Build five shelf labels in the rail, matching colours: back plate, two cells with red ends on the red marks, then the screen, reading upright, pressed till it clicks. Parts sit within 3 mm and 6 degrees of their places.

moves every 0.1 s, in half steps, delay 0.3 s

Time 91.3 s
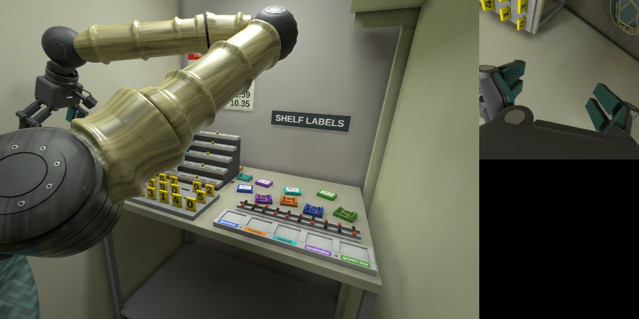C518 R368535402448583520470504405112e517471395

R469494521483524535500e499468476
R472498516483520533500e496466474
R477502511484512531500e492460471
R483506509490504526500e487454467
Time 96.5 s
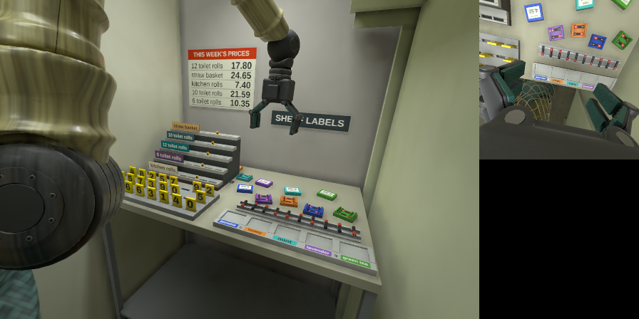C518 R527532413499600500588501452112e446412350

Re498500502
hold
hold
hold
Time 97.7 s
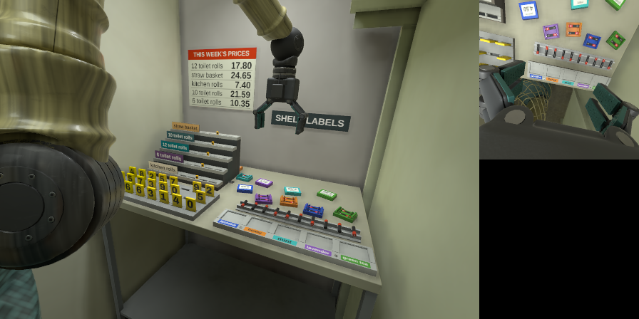C518 R529532412500600500588500453112e446413350

R498552500e503544504
R498546500e500542502
R500542500e500542500
R500540498e500542498
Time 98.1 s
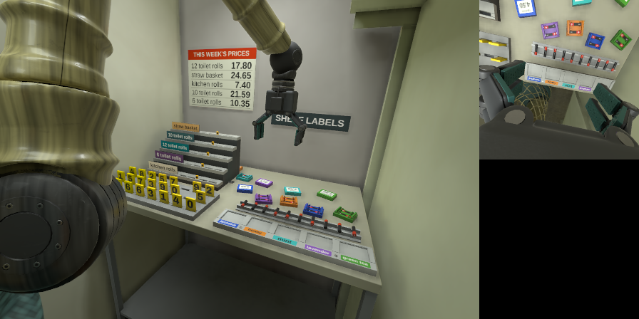C518 R529543412500600500588500453112e446422351

R500540498e500542498
R498540500e498542498
R498538500e498542498
R500528500e493540495
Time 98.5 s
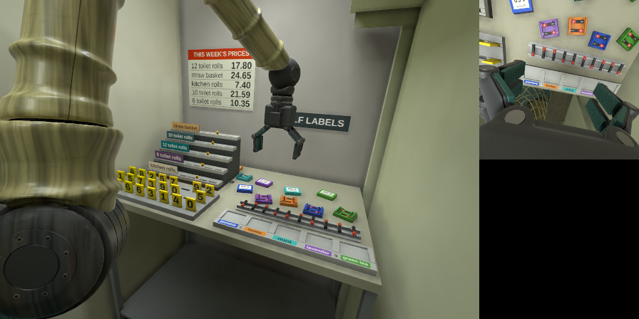C518 R529552412500600500588500453112e446432351

R500512498e495524495
hold
hold
hold
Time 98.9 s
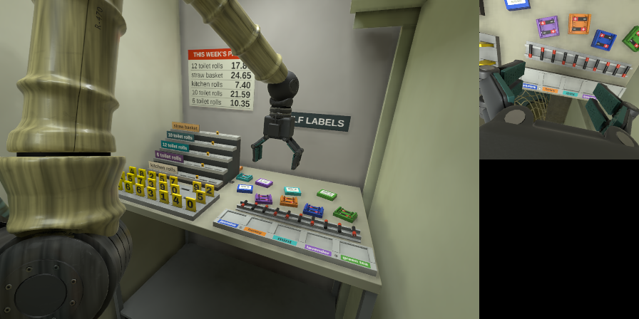C518 R529558412500600500588500453112e445440350

hold
R510510503e497508523
R523518507e497518549
R540532514500498500500e504528570
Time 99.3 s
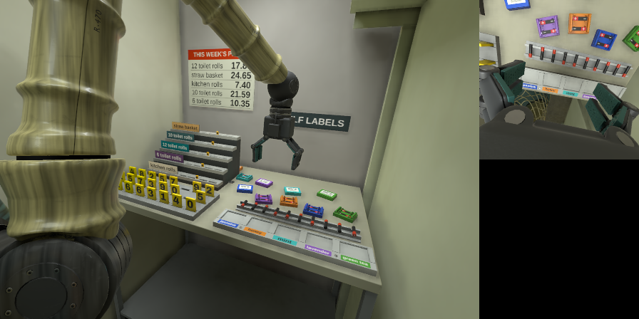C518 R529558412500600500588500453112e445439350

R555542516e528530569
R569552516e561528556
R580558519500498500464e582528547
R582562521e589532544
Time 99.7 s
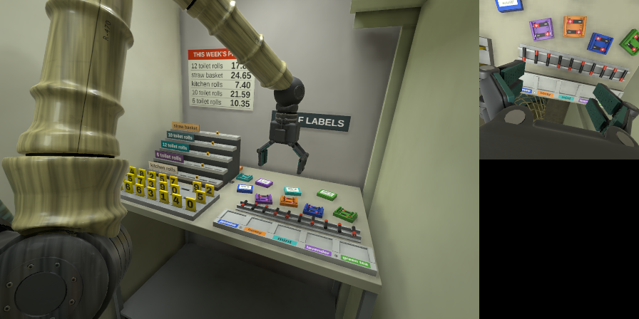C518 R537564414500600500589500453112e448444362

R580562523502498498500e587534540
R576558521
R569552518502498498500
R557544516
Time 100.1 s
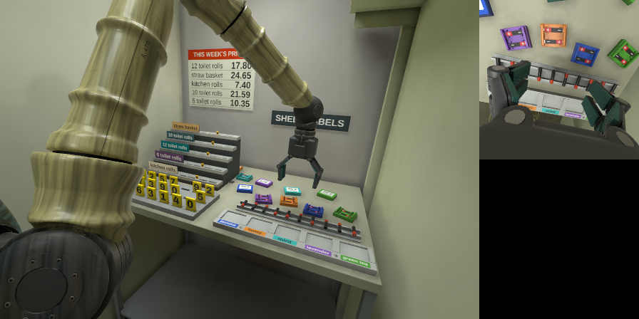C518 R554577419499600500589501455076e467451372

R544536512
R527524508
R515514504
R506504501
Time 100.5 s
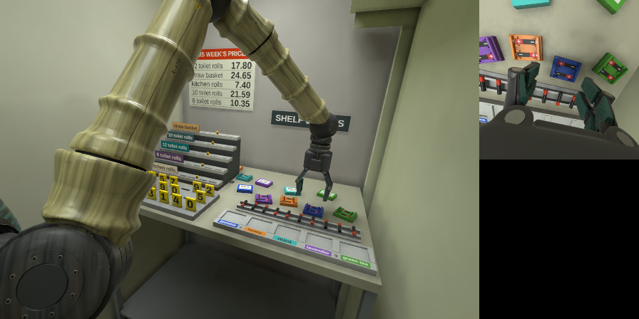C518 R567587422500600500590500455076e481458378

R502500500
hold
hold
hold
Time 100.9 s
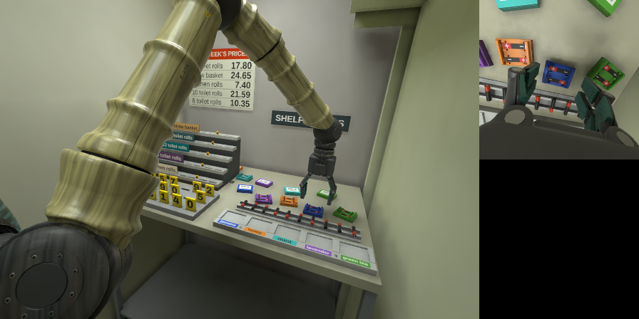C518 R569589423500600500589500455076e483460379

R496516499500498500500
R496534499500496500500
R498544500500496500500
R498544500500496500500
R496534501e510516515
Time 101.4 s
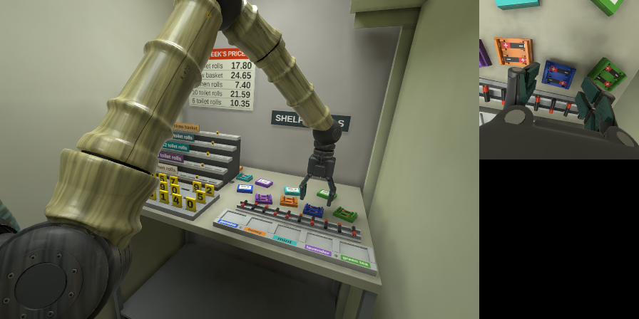C518 R569594423500600500590500457076e485461379

R498520498
R498510498
hold
hold
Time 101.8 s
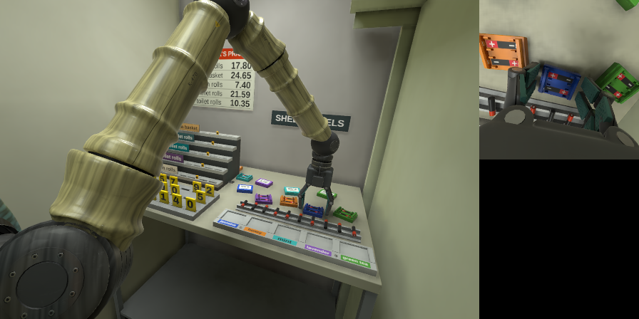C518 R569601423500600500591500458076e488464382

R498498500500500500460
R500498500500500500460
R500498500500500500460
R498498498500500500460
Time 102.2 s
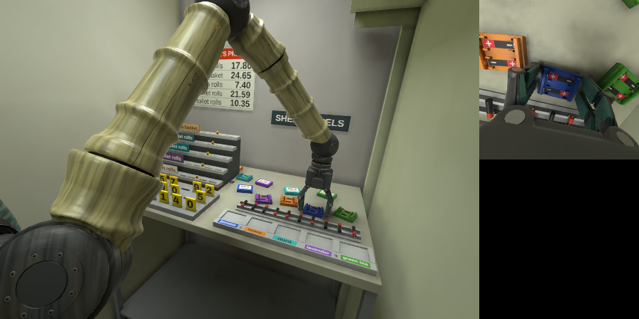C518 R569601423500600500591500458072e488464382

R498496498500500500490
R500484500500500500490
R498470500500500500490
R487452496
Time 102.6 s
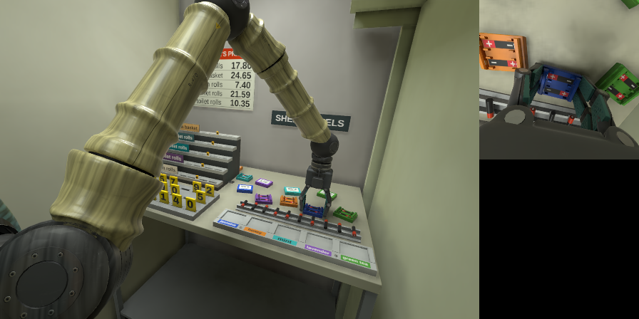C518 R569600423500600500591500458065e488464382

R470440490
R443442484
R418454479
R404474476498498500500e420464475
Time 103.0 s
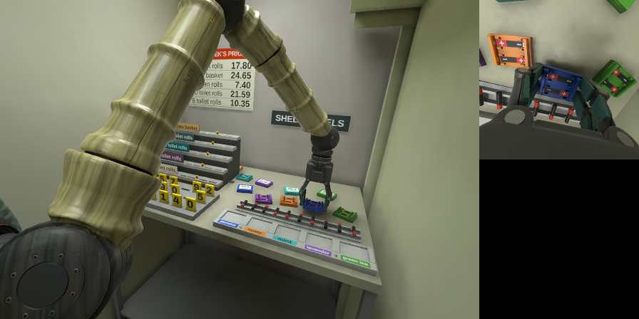C518 R565590422500600500591500458065e482459378

R399488474e424470477
R399498474e428472476
R399500472500498502500e430474474
R397500472e429478470
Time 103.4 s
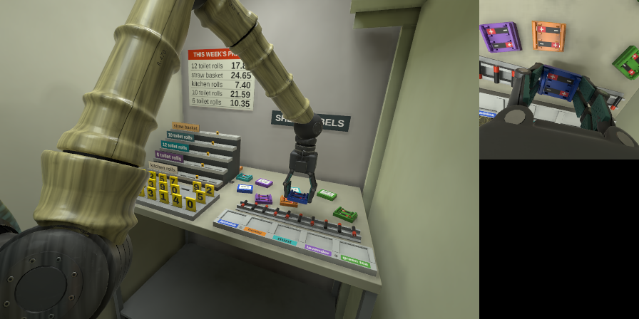C518 R547586417501600500591499459065e466451372

R397498472e429480468
R399498474e426482466
R401500474498498502500e428484466
R405504475e435488467
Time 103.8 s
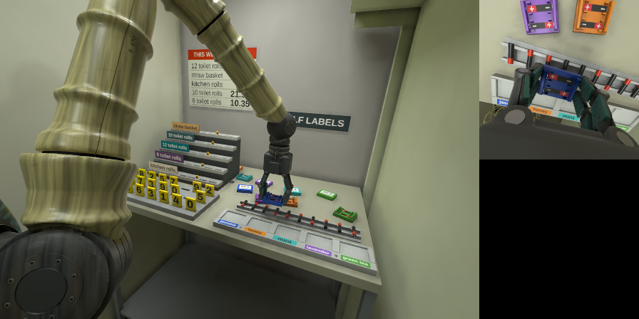C518 R525586411500600500592500460065e450446366

R414508478e443490472
R433516481e463494483
R452524487e481498495
R471524494e496500501
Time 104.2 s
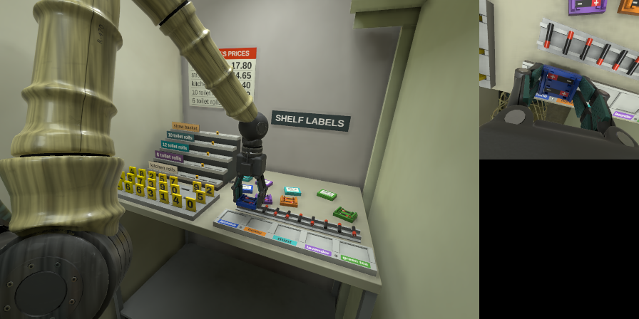C518 R503587405500600500592500461065e435443359

R483518496500498500500e502500502
Re504500501
R498502500
hold
